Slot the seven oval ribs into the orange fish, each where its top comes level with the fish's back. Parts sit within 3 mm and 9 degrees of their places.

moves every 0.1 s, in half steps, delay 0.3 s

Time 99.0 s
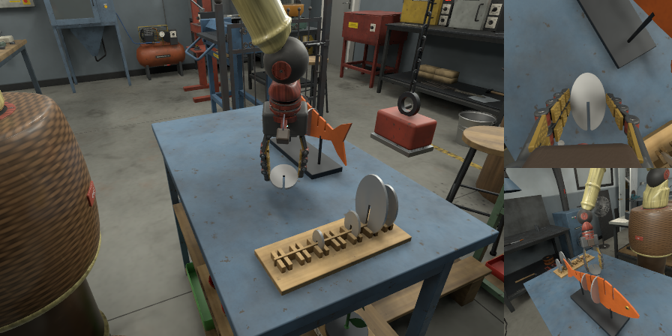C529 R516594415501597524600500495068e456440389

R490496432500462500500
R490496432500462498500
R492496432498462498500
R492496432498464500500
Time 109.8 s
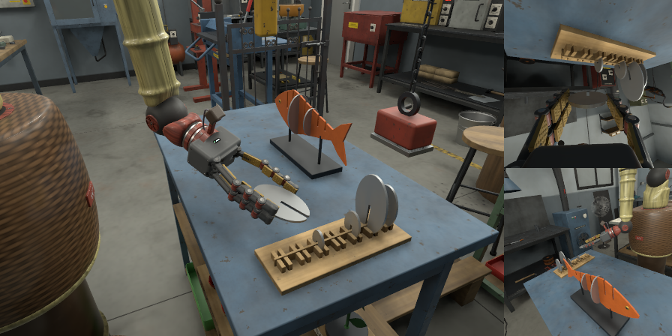C529 R509578369576542450558494581068e435447396

R515448599529512525500
R515452601527512524500
R517456602527510522500
R516458604529510523500
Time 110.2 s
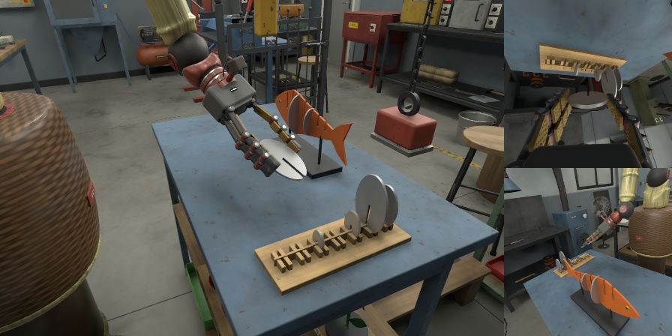C529 R512566389563563454566489574068e428428400

R516460604529510523500
R516462606529510525500
R514464607529510525500
R515466610529510523500
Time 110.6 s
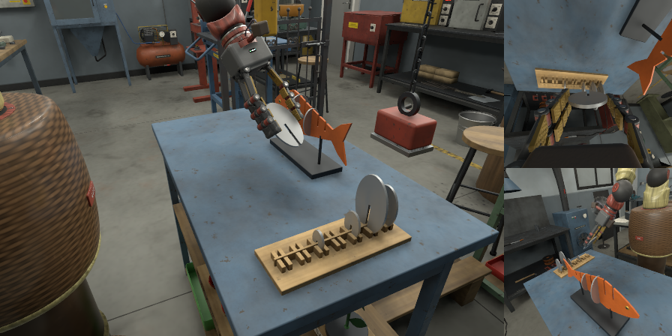C529 R515558411547580463574488566068e429417405

R515470610529510523500
R514472607529510525500
R514476607529510525500
R515480610531510523500
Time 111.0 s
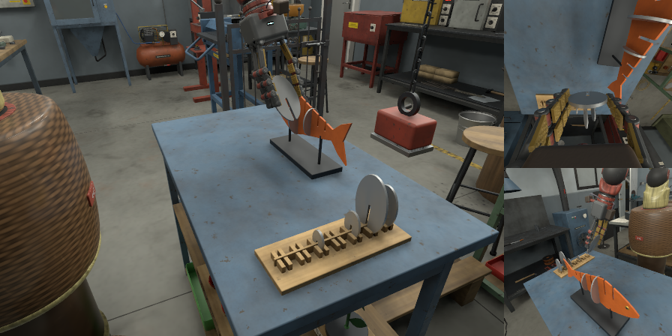C529 R518551433529593476581489557068e433414409

R515484610531512523500
R515488610529512523500
R516494608527510522500
R513500597524508518500
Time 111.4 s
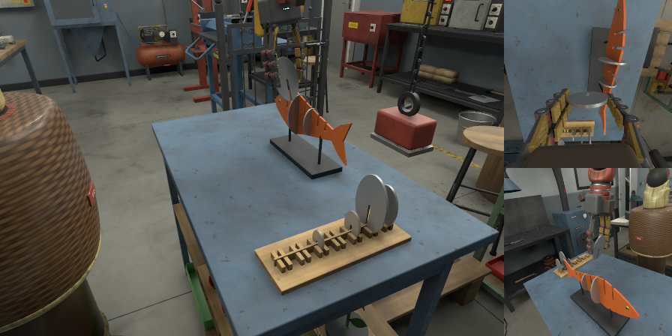C529 R521547456511599493587494549068e439418414

R510502582518506513500
R505502557511502506500
R502502537
R500500516
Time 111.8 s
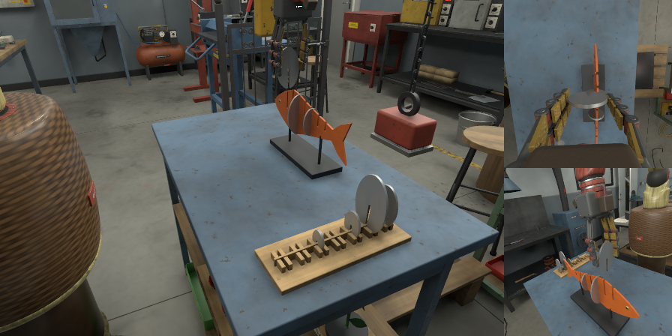C529 R524546478495599510591500541068e448428420

hold
hold
hold
R500508498
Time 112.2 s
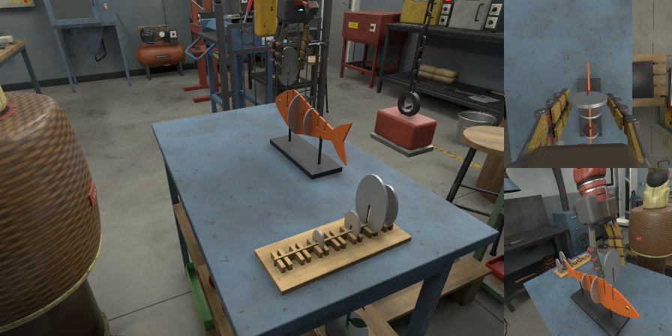C529 R525547488493599515592501540068e450433424

R502520498
R501532496
R499536496
R497546495
